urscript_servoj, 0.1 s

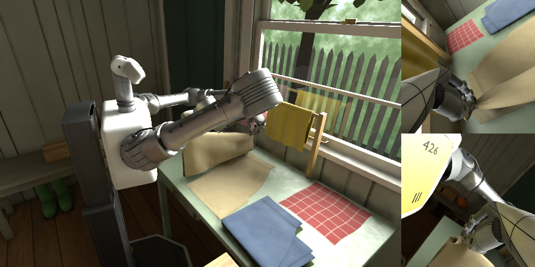R joints 120 57 -114 141 -9 7 105, 299 54 1085, -6 24 -97, -23 94 24, 0, tips 19 52 131, 26 61 136, 5 57 134, -11 54 131. L joints 70 45 -52 90 84 -85 -9, 698 160 966, -13 28 -95, -41 86 31, 0, tips 19 -51 131, 28 -61 136, 7 -60 135, -11 -54 131. Torso joints 677. Base. Camera 58 -909 1598, 27 84 -46, 95 -31 -2
servoj([2.0978, 0.9870, -1.9868, 2.4612, -0.1644, 0.1180, 1.8316]) # right
rq_move(255) # right
set_thumb([0.019, 0.052, 0.131]) # right
set_index([0.026, 0.061, 0.136]) # right
set_middle([0.005, 0.057, 0.134]) # right
set_ring([-0.011, 0.054, 0.131]) # right
servoj([1.2236, 0.7784, -0.9044, 1.5666, 1.4603, -1.4775, -0.1604]) # left
rq_move(255) # left
set_thumb([0.019, -0.051, 0.131]) # left
set_index([0.028, -0.061, 0.136]) # left
set_middle([0.007, -0.060, 0.135]) # left
set_ring([-0.011, -0.054, 0.131]) # left
set_torso([0.677])
set_base([0.000, 0.000, 0.0000])

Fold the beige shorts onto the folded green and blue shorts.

servoj([2.0980, 0.9881, -1.9870, 2.4615, -0.1650, 0.1189, 1.8310]) # right
set_thumb([0.022, 0.081, 0.113]) # right
set_index([0.020, 0.036, 0.124]) # right
set_middle([0.005, 0.048, 0.129]) # right
servoj([1.2238, 0.7780, -0.9045, 1.5655, 1.4599, -1.4772, -0.1607]) # left
set_thumb([0.023, -0.082, 0.113]) # left
set_index([0.021, -0.038, 0.125]) # left
set_middle([0.006, -0.048, 0.129]) # left
set_ring([-0.011, -0.055, 0.131]) # left
set_base([0.000, 0.000, 0.0001])
